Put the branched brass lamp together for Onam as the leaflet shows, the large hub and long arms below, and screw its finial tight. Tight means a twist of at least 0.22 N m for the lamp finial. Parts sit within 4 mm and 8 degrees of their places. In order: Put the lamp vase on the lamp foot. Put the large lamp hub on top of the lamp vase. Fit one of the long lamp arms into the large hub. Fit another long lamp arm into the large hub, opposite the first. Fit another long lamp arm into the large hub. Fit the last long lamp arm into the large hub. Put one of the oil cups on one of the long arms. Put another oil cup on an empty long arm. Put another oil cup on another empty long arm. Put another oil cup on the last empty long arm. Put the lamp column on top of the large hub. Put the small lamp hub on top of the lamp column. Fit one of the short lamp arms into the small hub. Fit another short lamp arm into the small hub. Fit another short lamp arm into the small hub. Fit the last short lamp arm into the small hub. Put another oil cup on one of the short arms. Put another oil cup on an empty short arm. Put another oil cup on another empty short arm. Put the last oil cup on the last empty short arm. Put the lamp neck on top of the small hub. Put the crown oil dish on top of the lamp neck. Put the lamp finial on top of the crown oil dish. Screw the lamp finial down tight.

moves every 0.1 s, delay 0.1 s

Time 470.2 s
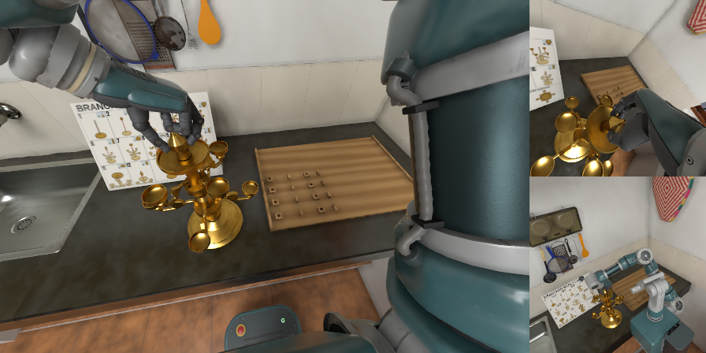C550 R459551315499600500585501552025t514523624i525563626m507565626r490543556l478542551e518491293 E490550

R499500497500509500500
R499500497500502500500
hold
hold
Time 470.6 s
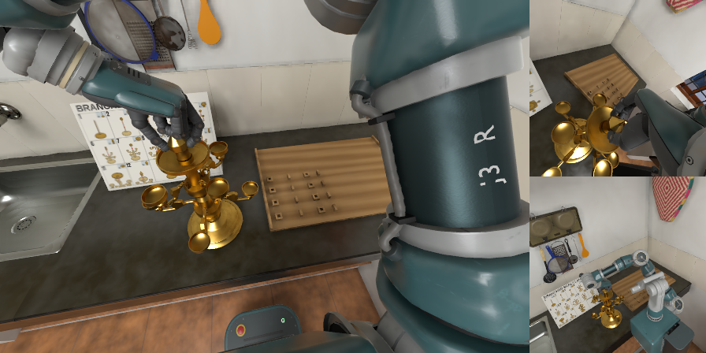C550 R459551315499600500591501541025t515523624i525563626m507565626r490543556l478542551e517493295 E490550

R499500498500500500500
hold
hold
hold
R499500499500500500500
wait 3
R499500498500498500500t503516496i497489496m499491496
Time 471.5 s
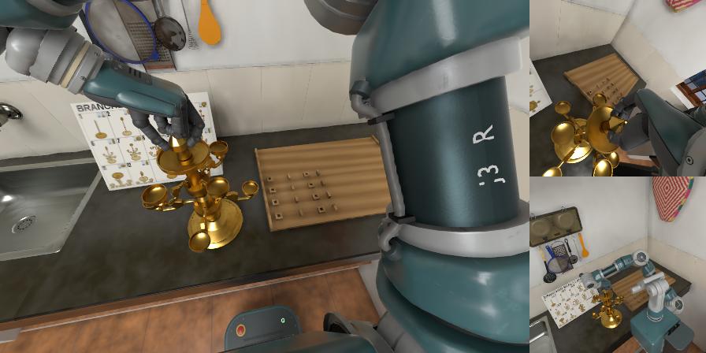C550 R460551315499600500591501540025t514523624i525563626m507565626r490543556l478542551e517493295 E490550

R499500497499497500500t501506499i499496499m500497499e501505506
R498499497499494500500t500499500i500501500m500501500e503505507
R498499497500489500500
R499500497500480500500t499498500i500501500m500502500
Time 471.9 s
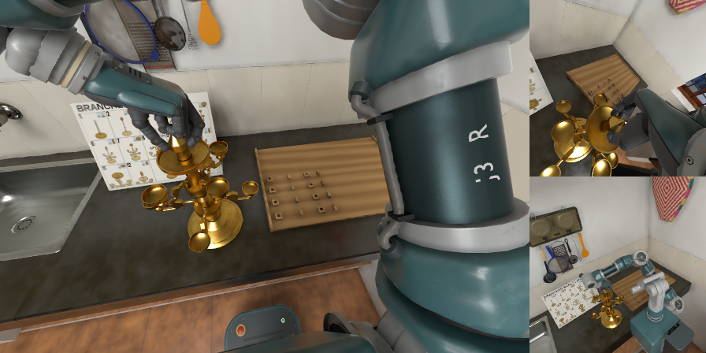C550 R459551315499600499590501544028t515523624i525564626m506566626r490543556l478542551e518494296 E490550

R499500498500471500500t499497500i500501500m500502500e517492497
R499500500500458500500t500495500i500504499m500506500r500499501l500500501e526485491
R498500499501448500500t500494500i500511498m500508499r500498504l500498504
R499499499500443500500t501498500i499510499m500506500r500499503l500499503e547502510
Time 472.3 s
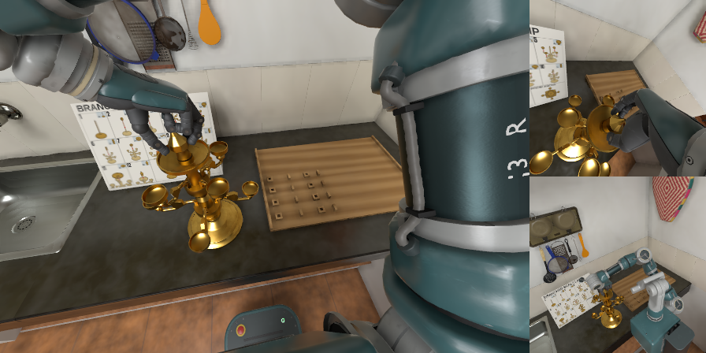C550 R459551315499600499558501581036t514519624i525568626m506571626r490543556l478542551e529490296 E490550

R500500499500441500500t500501500i499505500r500498506l501498505e551518522
R500499500500441500500i499500500r500499504l500500503
R499500499500441501500i499498500m500499500r500500504l500500503
R499500498500442501500t500501500r500500502l500500502
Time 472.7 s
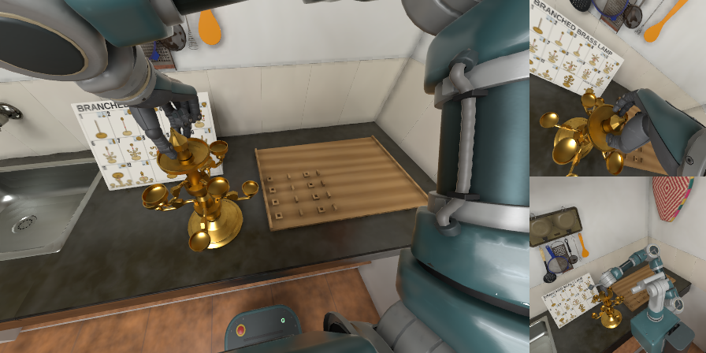C550 R459551315500600499490501599043t515518624i524576625m506576626r490541562l478540556e544496302 E490550

R499500497500442501500r500500502e542542521
R499500498500443500500r500500502l501500501
R499499499500443501500r500500502l501500501
R499500499499444501500
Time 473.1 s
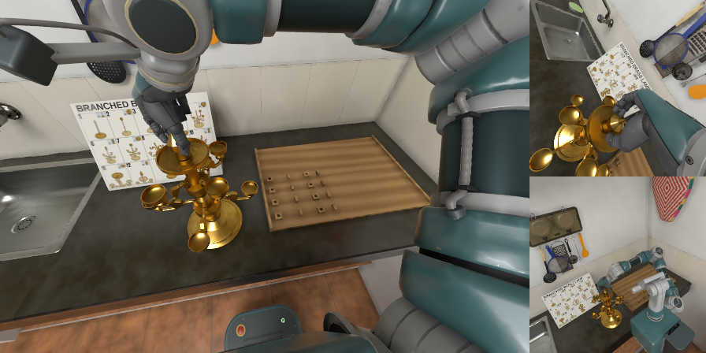C550 R458551315500600500415501553041t515519624i524575625m506575626r490541565l478540558e561516313 E490550

R499500499499444500500r500499501
R499500498499443500500l500499501e483538518
R499500498500442500500
R500500498500441500500
